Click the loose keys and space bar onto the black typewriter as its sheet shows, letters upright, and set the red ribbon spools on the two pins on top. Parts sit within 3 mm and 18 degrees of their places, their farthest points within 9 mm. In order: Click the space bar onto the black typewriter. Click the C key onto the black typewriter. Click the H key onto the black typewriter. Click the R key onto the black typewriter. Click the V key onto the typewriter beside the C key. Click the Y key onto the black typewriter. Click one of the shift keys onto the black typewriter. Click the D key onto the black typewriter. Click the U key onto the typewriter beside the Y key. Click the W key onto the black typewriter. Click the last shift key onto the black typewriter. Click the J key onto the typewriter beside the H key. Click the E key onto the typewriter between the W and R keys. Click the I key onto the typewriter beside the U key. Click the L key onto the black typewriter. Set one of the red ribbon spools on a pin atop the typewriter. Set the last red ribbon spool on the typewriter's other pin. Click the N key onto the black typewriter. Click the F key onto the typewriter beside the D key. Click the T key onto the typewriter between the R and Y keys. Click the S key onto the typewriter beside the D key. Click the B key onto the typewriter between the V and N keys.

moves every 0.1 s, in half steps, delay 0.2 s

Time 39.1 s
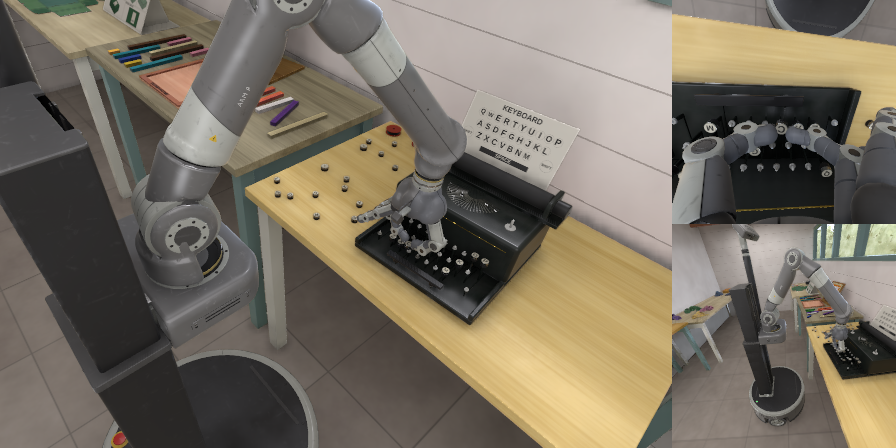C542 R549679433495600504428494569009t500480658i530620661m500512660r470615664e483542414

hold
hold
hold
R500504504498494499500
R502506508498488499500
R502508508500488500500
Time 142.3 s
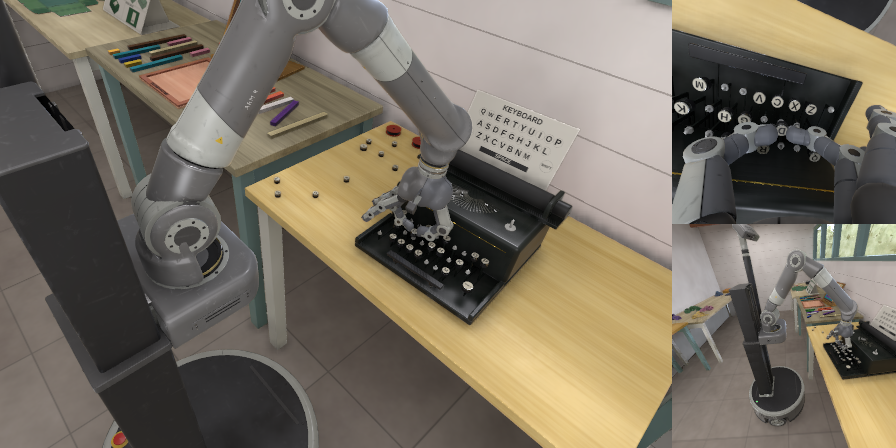C542 R553678442495600503416495553009t500480658i530611668m500513660r470617664e486544416

R500514500
R500512500
R500516500
hold
hold
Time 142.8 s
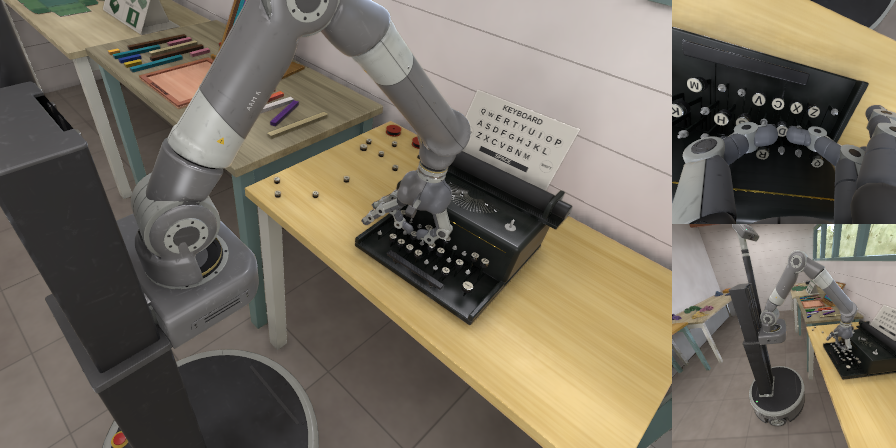C542 R553680442496600503416495553009t500480658i530611668m500513660r470617664e487545416

R497504501501500503500
R497498501
R498498499
hold
hold
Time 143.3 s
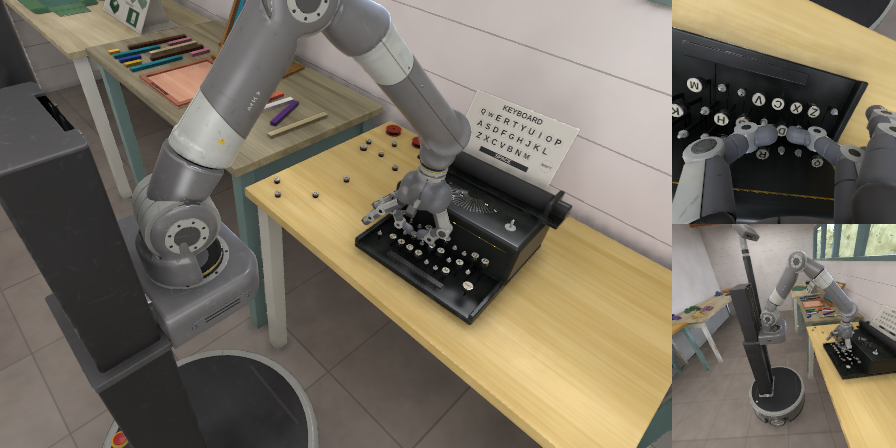C542 R553680442495600503416495553009t500480658i530611668m500513660r470617664e487545416

R498498499t500501500m500498499
R497494501t500499500m500499500
R495486501500504500500t500498500m500502500
R486478504498512499500t500497499m500504500
R463478508496532500500t500496499i500502499m500508500r500501499
R439484513495554501500t500489500i500508495m500514500r500504496
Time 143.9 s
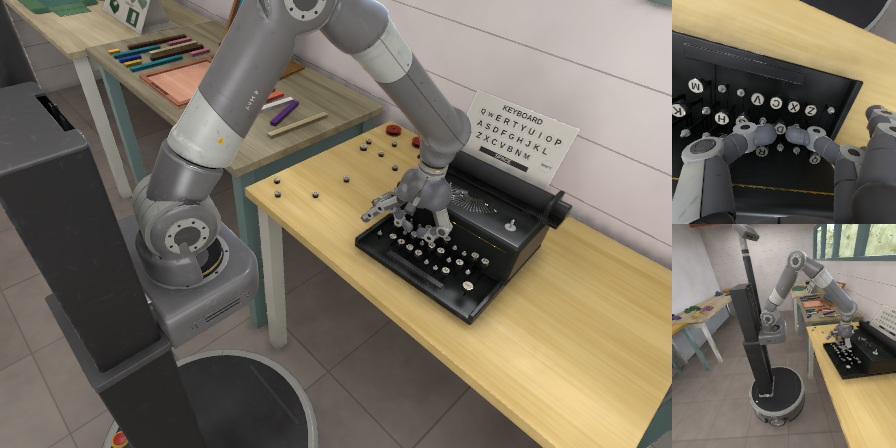C542 R552678442495600503417494555011t500478658i530611668m500513660r470617664e486544415

R427494518493566500500t500493500i500510492r500506495
R423504520491572499500i500509493r500505496
R426510524492576498500r500505496
R428510528494578499500r500505495e451490525
R431508532494576499500i500504496
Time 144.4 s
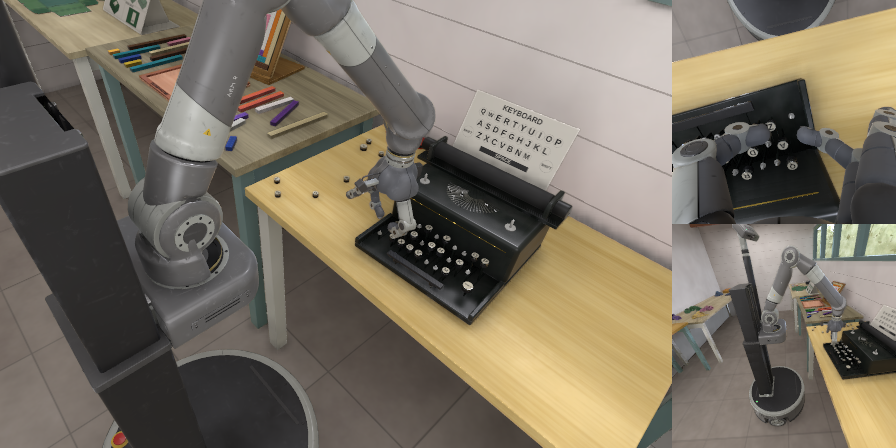C542 R533676447497600499467500594034t500470658i530621661m500527660r470620661e471538419

R436506535493574496500r500504496
R442506536493574496500
R445504540495576497500i500505496
R449504544494576494500i500505496
R452506551494576494500
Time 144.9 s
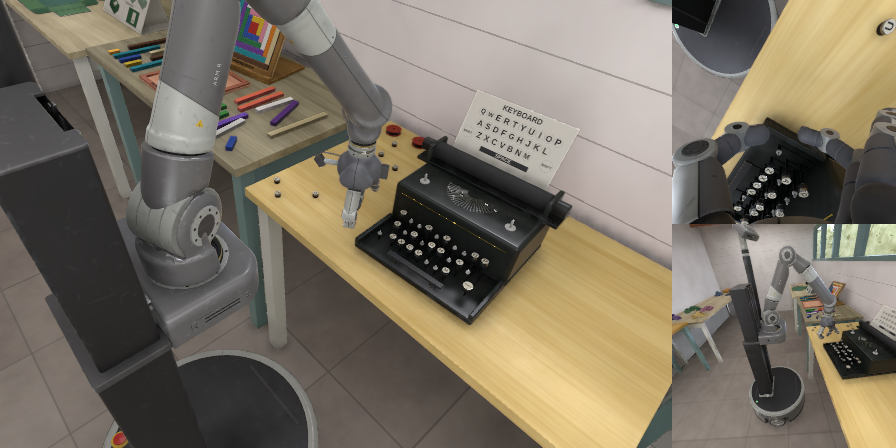C542 R515678457498600495539505592034t500470658i530621660m500528660r470621661e459537425

R454506556494578494500i500500499r500505496
R457508563495580493500
R458508568494582490500i500502498e454524556
R461512575494582490500i500503497r500501499e449532565
R464514578496580491500i500503497
